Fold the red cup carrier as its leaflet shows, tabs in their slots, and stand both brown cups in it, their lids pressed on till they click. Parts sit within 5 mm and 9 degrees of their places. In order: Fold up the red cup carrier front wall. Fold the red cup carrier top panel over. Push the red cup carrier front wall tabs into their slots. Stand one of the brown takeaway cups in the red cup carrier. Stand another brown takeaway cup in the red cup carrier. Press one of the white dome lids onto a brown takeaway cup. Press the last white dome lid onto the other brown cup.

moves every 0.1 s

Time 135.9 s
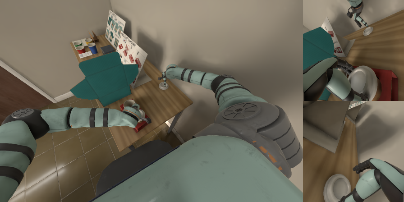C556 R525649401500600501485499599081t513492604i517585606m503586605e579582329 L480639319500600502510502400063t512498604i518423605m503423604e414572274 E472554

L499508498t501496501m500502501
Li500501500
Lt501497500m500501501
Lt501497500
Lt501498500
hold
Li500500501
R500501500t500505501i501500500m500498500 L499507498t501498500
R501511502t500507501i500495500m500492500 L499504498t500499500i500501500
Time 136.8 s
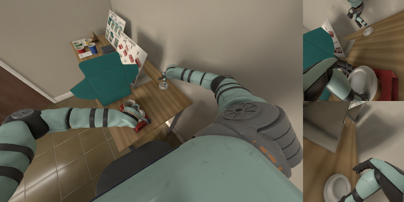C556 R525650402500600501485499599077t513494604i518584606m503585605e579582329 L480638319501600502510502400063t512498604i517423606m503422604e414572274 E472554

R502522504i500491500m500489500 L499500498498500500500t500501500i500500499m500499500
R502524503t500504500m500495500 L500497499t500502500i500499499
R501520500500500500500t500503500m500495500 L500491499t500503500i500498500m500498500
R500511498t500503500i500502499 L499477497499500500500t500503500i500497500m500497500
Rt500501500i500503500m500499500 L496466496499499500500
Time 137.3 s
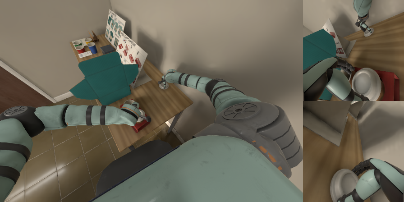C556 R526660402500600500485500599065t513499605i517576606m503577605e574587327 L480632318500600500510500400069t512501604i518420605m503420604e413569274 E472554

Rt500503500i500501500 L484468494500498500500t501501500i500499500
L471476491500497500500m500500501e474479491
Rm500498500 L461486489499495500500i500500501
Rt500503500 L456493488499494500500
Ri500499500 L454496487500494501500i500501500
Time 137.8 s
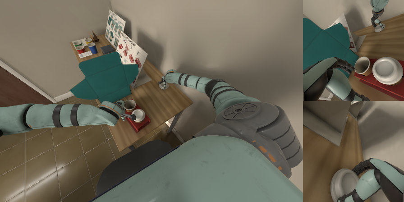C556 R526661403500600501485499599065t513500604i517577606m503577605e574587328 L462623312501600500518500402070t512502604i518419606m503420605e399560267 E472554

Rm500497501 L454496486500494501500t500500501
L454497485499494500500
L454497486499494500500e471488468
L454497487500494501500e474487467
L454497486500494501500e476487465
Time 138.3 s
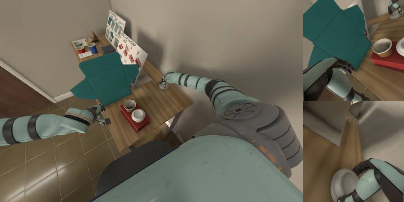C556 R526661403500600501485499599064t513500604i517577606m503577605e574587328 L436621304500600500529500404070t512502605i518420605m503420605e382554249 E472554

L455496486500494500500e479489463
L458496488500494500500
L475497492
L492499497
hold
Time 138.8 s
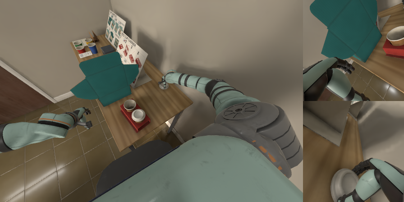C556 R526661403500600501485499599064t513500604i517577606m503577605e574587328 L422621300501600500535500406070t512502605i518420605m503420605e375550235 E472554

hold
hold
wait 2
L501499500
hold
hold
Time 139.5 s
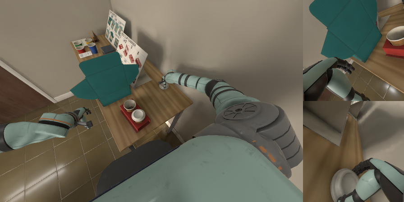C556 R526661403500600501485499599064t513500604i517577606m503577605e574587328 L422621300501600500535500406070t512502605i518420605m503420605e375550235 E472554

hold
R500499498
R500498498
R500498499
Rt500504501i500498500
hold
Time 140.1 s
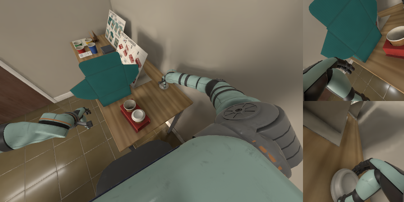C556 R526660402500600500485500599063t513501605i517576606m503576606e574587327 L422621300501600500535500406070t512502605i518420605m503420605e375550234 E472554

hold
hold
R497483496
R492468491
R482465481500499500500
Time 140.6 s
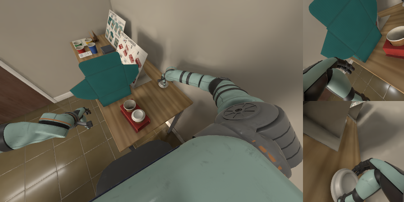C556 R523652399500600501485500599062t513501605i517576606m503576606e578585327 L422621300501600500535500406070t512502605i518420605m503420605e375550234 E472554

R472469470
R467472466499499500500e502495502
R465473465499498500500e497496504
R465475464e493500504
R464476463500499500500e488503504
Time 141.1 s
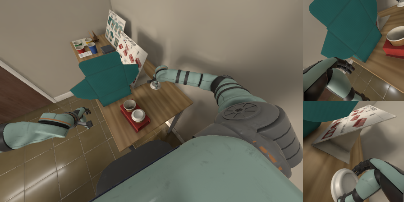C556 R507639383500600500483500598062t513501605i517576606m503576606e579582328 L422620300501600500535500406070t512502605i518420605m503420605e375550235 E472554

R463479462500498500500
R462482461
R462485461499499500500
R462488461499499500500
R461491461500498500500
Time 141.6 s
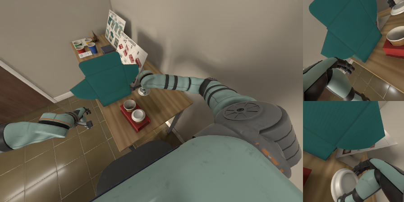C556 R485630359500600500480500598062t513501605i517576606m503576606e567588330 L423621300501600500535500406070t512502605i518420605m503420605e375550235 E472554

R461493461e463512500
R462494461e460511498
R463496462500499500500e460512495
R470505468
R479513477499499500500
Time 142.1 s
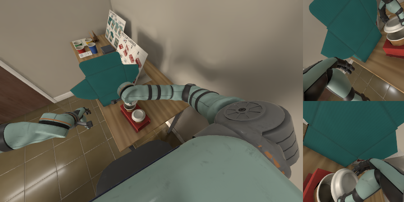C556 R466631340500600500478500598062t513501605i517576606m503576606e547595327 L423621300501600500535500406070t512502605i518420605m503420605e375550235 E472554

R490510488
hold
hold
hold
hold
hold
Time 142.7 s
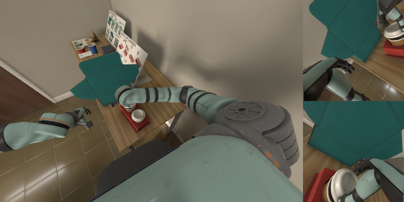C556 R465633338500600500478500597062t513501605i517576606m503576606e544597325 L423621300501600500535500406070t512502605i518420605m503420605e375550235 E472554

hold
R501499500
hold
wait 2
R501502500498500498500
R501505500495500496500
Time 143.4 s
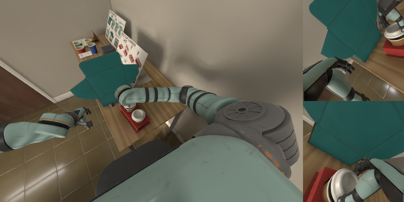C556 R465634338502600497478503597062t513501605i517576606m503576606e544597325 L423621300501600500535500406070t512502605i518420605m503420605e375550235 E472554

R500506500
R500505500498500499500
R501503499
hold
R502499498
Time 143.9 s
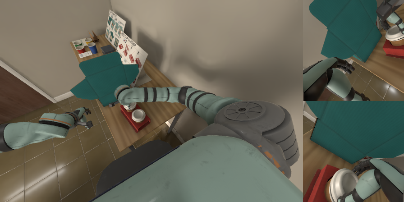C556 R465636338504600494478507597062t513501605i517576606m503576606e543597325 L423621300501600500535500406070t512502605i518420605m503420605e375550235 E472554

R502499496501500501500
R501499496503500501500
R501500497505500501500
R501501497505500501500
R501501498505500501500
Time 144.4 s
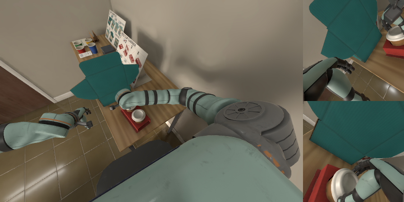C556 R465637337502600501478500597062t513501605i517576606m503576606e544598324 L423621300501600500535500406070t512502605i518420605m503420605e375550235 E472554

hold
R501501500
hold
hold
hold
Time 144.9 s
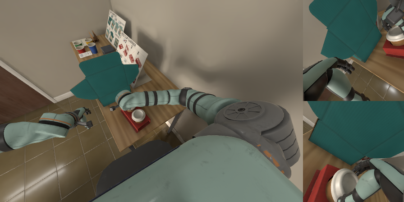C556 R465638337502600502478498597062t513501605i517576606m503576606e544599324 L423621300501600500535500406070t512502605i518420605m503420605e375550235 E472554

hold
R501501499500500501500t500505500i500498500m500498499
R501504499t500509500i500495500m500496499
R502506499t500512500i500493500m500495499
R502508499499500500500t501510500i500495500m500496500
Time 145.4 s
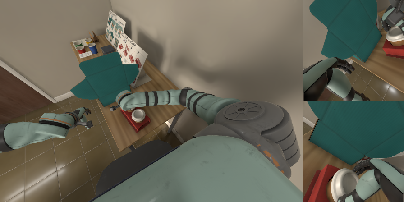C556 R465638338501600502478498597062t513501605i518576605m503576605e544599324 L422621300501600500535500406070t512502605i518420605m503420605e375550235 E472554

R501509499t501508500i500496500
Rt500506500i500497500m500497500
Rt501505501i500498501
Rt501504501
Rt501503501i500499500m501498501
hold
Rt501502501
R502508499t501502500i501500500
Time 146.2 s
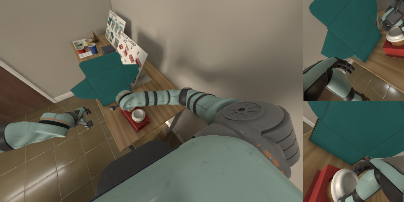C556 R464638338501600502478499598063t512500605i517575605m503576605e544599325 L422621300501600500535500406070t512502605i518420605m503420605e375550236 E472554

R502507499t501502500m500499500
R502503499t500501500i500501500
R502499498t500500501m500501500
R502496499t500499500i500501500m500501500e502497503
R502491499499500501500t500498500i500502500m500502500
R502477499m500502500
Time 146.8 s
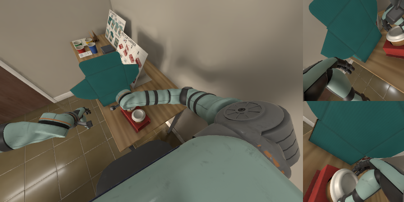C556 R465637337501600501478499598066t512499605i518577605m503577604e545598324 L423621300501600500535500406070t512502605i518420605m503420605e375550234 E472554

R504466500t500499500i500503500m500503500
R513466506500499500500m500503501
R523471512500498500500t500501500e521486511
R532479517500498500500
R538485521500498500500
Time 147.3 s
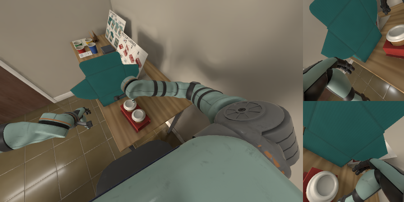C556 R474621342500600501475499597069t512498604i518580605m503581605e553593329 L423621300501600500535500406070t512502605i518420605m503420605e375550235 E472554

R540488522500498500500
R540488521500498499500
R540488521500498499500
R539488521500498500500
R538488521500497500500
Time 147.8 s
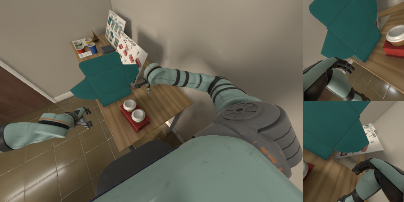C556 R493616354500600501472499596069t512499604i518580605m503581605e577583329 L422621300501600500535500406070t512502605i518420605m503420605e375550234 E472554

R536489519
R522493512500499500500
R507497503
hold
R499498499
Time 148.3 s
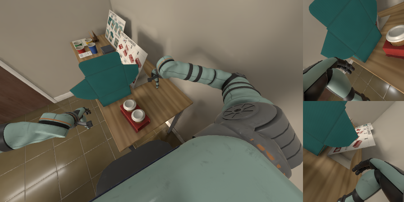C556 R505613361500600501469499595069t512499604i518580605m503581605e586578327 L422621300501600500535500406070t512502605i518420605m503420605e375550235 E472554

hold
hold
hold
hold
hold
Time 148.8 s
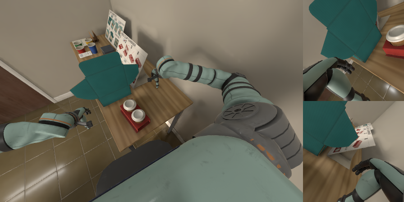C556 R505612361500600501469499595069t512499604i518580605m503581605e586577327 L422621300501600500535500406070t512502605i518420605m503420605e375550235 E472554

hold
hold
hold
hold
hold
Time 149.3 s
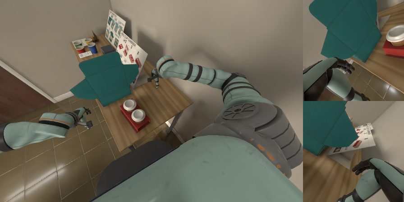C556 R505612361500600501469499595069t512499604i518580605m503581605e586577327 L422621300501600500535500406070t512502605i518420605m503420605e375550235 E472554

done
